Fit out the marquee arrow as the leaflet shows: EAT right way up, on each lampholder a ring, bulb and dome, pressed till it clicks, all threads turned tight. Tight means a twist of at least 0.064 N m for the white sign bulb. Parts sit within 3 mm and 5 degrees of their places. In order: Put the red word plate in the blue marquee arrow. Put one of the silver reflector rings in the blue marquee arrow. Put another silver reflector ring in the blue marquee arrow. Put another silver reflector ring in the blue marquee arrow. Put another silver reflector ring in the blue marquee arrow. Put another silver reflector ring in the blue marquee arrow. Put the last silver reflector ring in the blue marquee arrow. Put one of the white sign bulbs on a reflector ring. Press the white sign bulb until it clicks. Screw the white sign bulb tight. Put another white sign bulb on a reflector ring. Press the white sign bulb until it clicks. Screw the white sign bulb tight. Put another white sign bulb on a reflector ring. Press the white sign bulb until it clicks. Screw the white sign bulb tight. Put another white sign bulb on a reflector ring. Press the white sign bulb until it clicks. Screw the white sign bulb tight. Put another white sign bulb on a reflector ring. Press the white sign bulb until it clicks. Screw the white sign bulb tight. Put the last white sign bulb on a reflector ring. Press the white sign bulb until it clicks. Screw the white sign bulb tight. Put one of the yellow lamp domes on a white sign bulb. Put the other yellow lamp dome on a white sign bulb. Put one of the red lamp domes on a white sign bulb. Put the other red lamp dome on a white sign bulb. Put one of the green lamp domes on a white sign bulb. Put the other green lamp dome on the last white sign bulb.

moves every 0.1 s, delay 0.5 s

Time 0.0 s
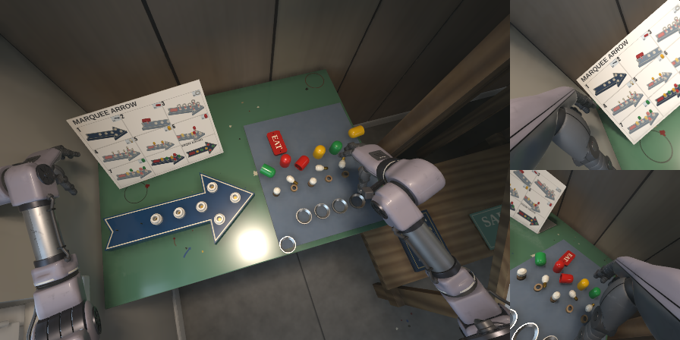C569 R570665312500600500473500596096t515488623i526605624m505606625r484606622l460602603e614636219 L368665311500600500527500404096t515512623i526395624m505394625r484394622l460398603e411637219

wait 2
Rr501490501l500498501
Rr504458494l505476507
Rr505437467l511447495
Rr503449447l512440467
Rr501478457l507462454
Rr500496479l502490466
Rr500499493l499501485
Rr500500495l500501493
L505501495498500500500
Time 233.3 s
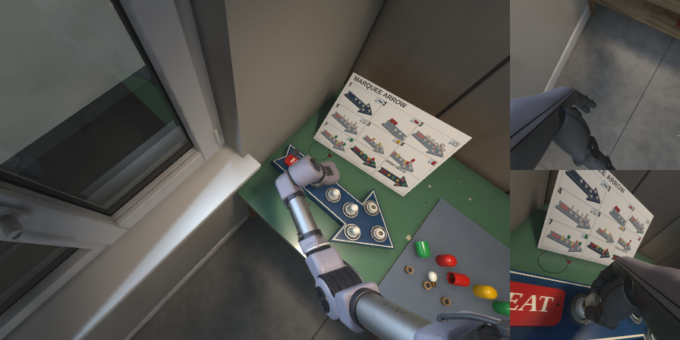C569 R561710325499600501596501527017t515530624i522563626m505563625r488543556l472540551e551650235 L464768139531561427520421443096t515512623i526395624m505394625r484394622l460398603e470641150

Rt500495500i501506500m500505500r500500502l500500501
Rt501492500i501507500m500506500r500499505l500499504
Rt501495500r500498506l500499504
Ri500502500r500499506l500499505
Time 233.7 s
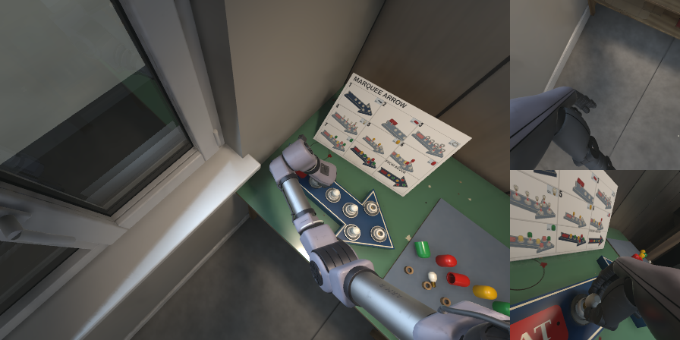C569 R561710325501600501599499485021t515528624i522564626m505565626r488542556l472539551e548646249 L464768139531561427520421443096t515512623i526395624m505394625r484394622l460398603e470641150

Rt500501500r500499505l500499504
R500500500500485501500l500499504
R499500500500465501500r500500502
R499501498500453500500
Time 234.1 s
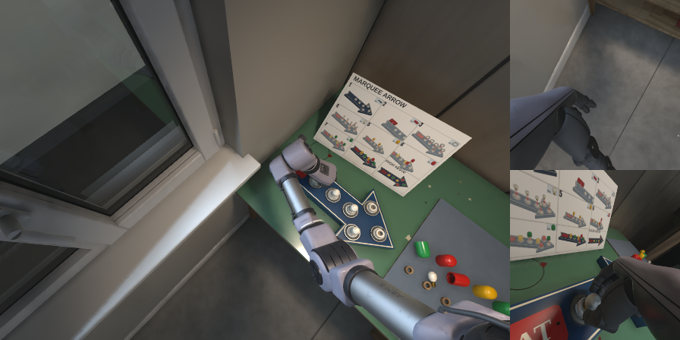C569 R561710325501600500599499485033t515522624i523571626m505570626r488541559l473539553e548646249 L464768139531561427520421443096t515512623i526395624m505394625r484394622l460398603e470641150

R499501499500449500500
R500500500501448500500
R501499500501449500500
R500500499501449500500
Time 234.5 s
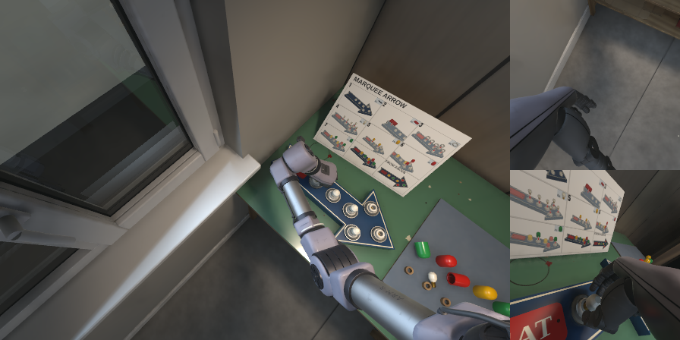C569 R561710325500600500600500501034t515522624i523572626m505571626r489540565l473537559e548647247 L464768139531561427520421443096t515512623i526395624m505394625r484394622l460398603e470641150

R500500499501450501500
R500499499501450501500
R501499499501449501500
R501499500500449501500
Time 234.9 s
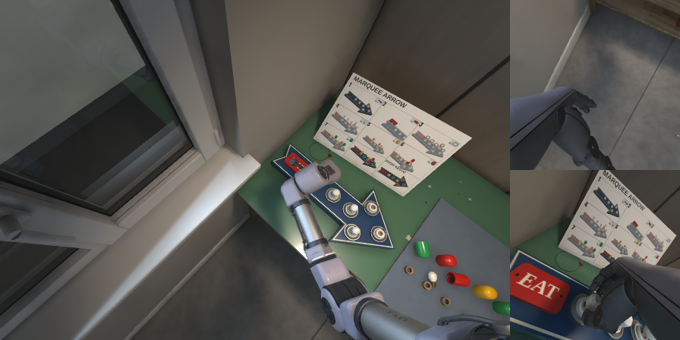C569 R561710325500600499573500569034t515522624i523572626m505571626r489540566l473537559e554651230 L464768139531561427520421443096t515512623i526395624m505394625r484394622l460398603e470641150

R501499500500449501500
R500499500500448501500
R500499500500449501500
R500499500500449501500
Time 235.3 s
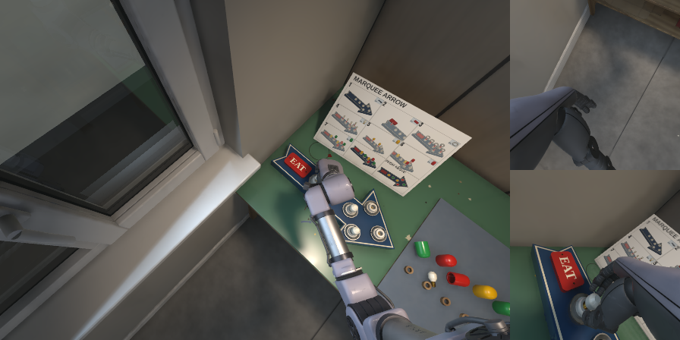C569 R561710324500600500507500600034t515522624i523572626m505571626r489540566l473537559e567652220 L464768139531561427520421443096t515512623i526395624m505394625r484394622l460398603e470641150

R500499501499449502500
R500499501499449502500
R500499501499450501500
R500499500499449501500
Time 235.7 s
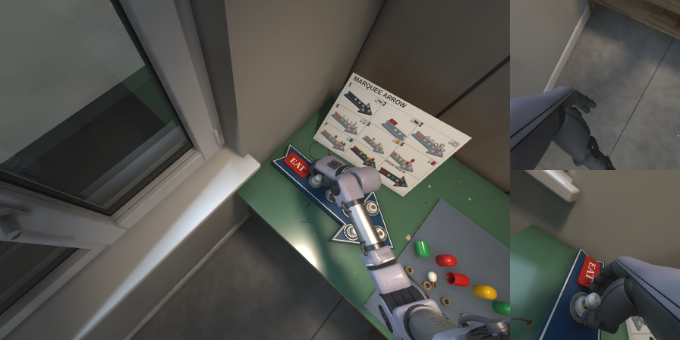C569 R561710324501600500436501577034t515522624i523572626m505571626r489540566l473537559e585650226 L464768139531561427520421443096t515512623i526395624m505394625r484394622l460398603e470641150

R500499500499449501500t500501500i500498500m500499500
R500499501499449500500t500504500i499494500m500495500
R499499501499449499500t500508500i499494500m500494500
R499499500499449499500t500505500i499493500m500494500
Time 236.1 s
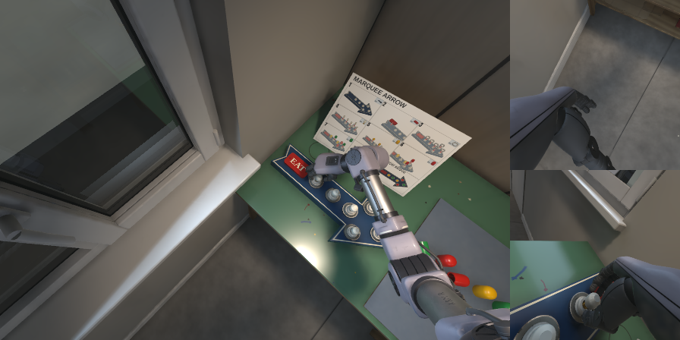C569 R561710324501600501401501513034t515522624i523572626m505571626r489540566l473537559e591646243 L464768139531561427520421443096t515512623i526395624m505394625r484394622l460398603e470641150

R499499500499450499500t500504500i499494500m500494500
R499498500499479499500t500504500i500498500m500499500
R500499500499519499500t499500500i500497499m500498499
R502500499499543500500t500506498i499493498m500497498r500500499l500500499
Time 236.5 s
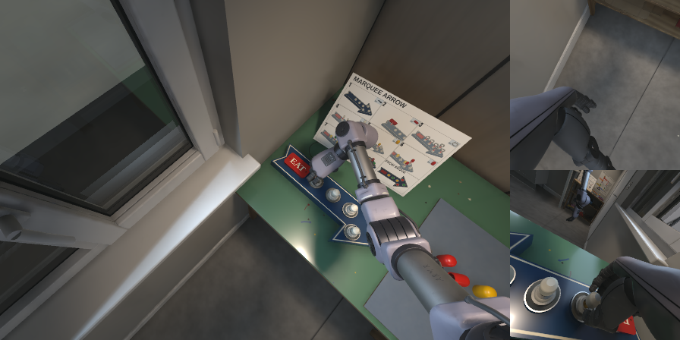C569 R562710324500600501419500442028t515525624i522568626m505568626r489540566l473537559e580641263 L464768139531561427520421443096t515512623i526395624m505394625r484394622l460398603e470641150

R500500499500549500500t502511496i499490497m500493497r500500497l500500497
R499500500500551500500t503517495i499489497m500490497
R500499500500551501500m500491497r500500497
R500499500501550501500t502516495r500500497l500500498
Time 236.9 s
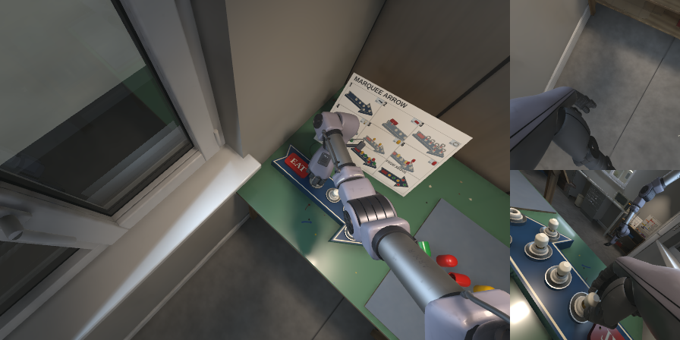C569 R561710324500600501451500413020t515529625i522565626m505564626r489540566l473537559e566635274 L464768139531561427520421443096t515512623i526395624m505394625r484394622l460398603e470641150

R500500500501552501500l500500498
R500500500501552501500m500493497r500500497l500500498
R499499500501552501500t501515496r500501497l500501498
R499499500501552501500
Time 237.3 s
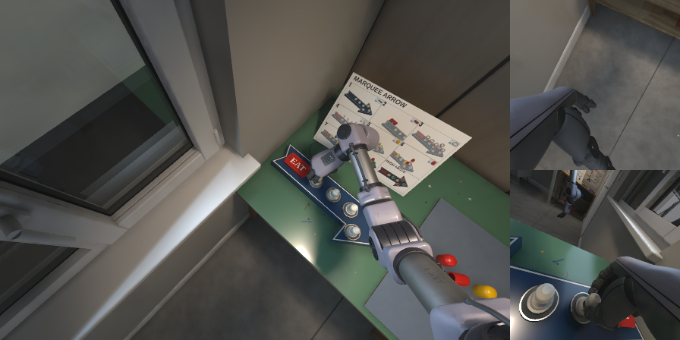C569 R561710324501600500406501467017t515530624i522563626m505562625r489540563l473537557e581642261 L464768139531561427520421443096t515512623i526395624m505394625r484394622l460398603e470641150

R499500501501550500500r500501498l500501498
R500500501501551500500
R500499501501551500500t502514496i499491497r500501498l500501498
R500499501501550499500t502513496i499492497m500494497
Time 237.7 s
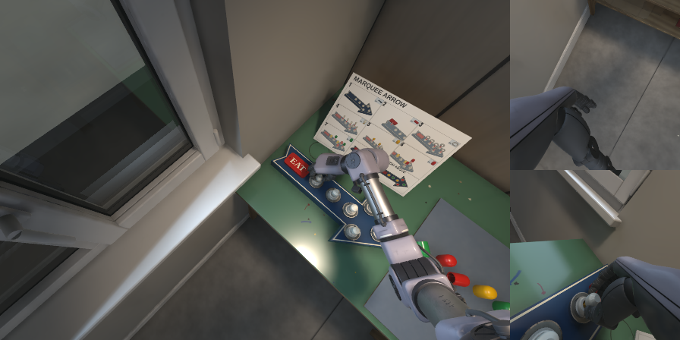C569 R561710324501600499409501541017t515530624i522563626m505562625r489540560l473537554e592646241 L464768139531561427520421443096t515512623i526395624m505394625r484394622l460398603e470641150

R499500501500551499500r500501499l500501499
R499500501500552499500l500501499
R499499501500552499500t502514495i499491497r500501500
R499499501500550498500t502516495i499490497m500493497
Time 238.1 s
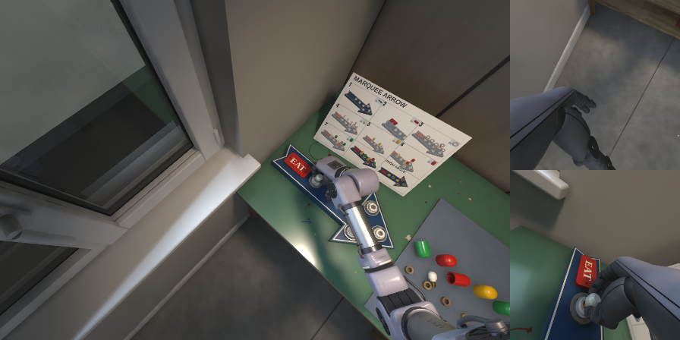C569 R561710324499600499462500592017t515530624i522563626m505562625r488541557l473539552e584650225 L464768139531561427520421443096t515512623i526395624m505394625r484394622l460398603e470641150

R500499501500551498500m500492497
R500499501500552499500
R500499501500552499500t502514496i499491498m500493498
R500499501500551499500t501506498i500496499m500497499
